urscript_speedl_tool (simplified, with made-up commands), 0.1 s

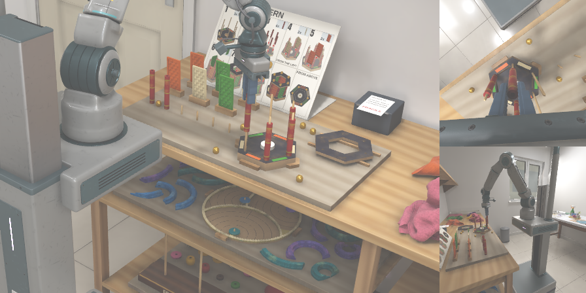R 116 823 1708, 0 100 0, -41 0 91, 15. Base. Camera 1027, 2 50 87, 100 -5 0

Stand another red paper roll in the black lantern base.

speedl(in_tool([0.003, -0.003, 0.138, 0.00, 0.00, 0.00]), a=5)
rq_move(234)
set_base([0.000, 0.000, 0.00])
